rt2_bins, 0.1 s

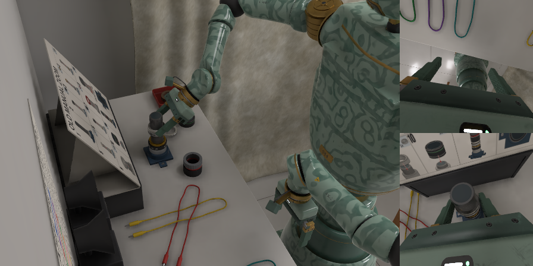R 535 -337 927, 77 -4 -64, -5 -100 0, 57. L 343 136 918, 0 0 -100, 0 -100 0, 110. Base. Camera 849 671 1874, -31 -67 -68, -92 40 2

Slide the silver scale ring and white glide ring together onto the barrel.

0 128 128 121 128 128 128 146 128 128 128 128 128 128 0 128 128 128
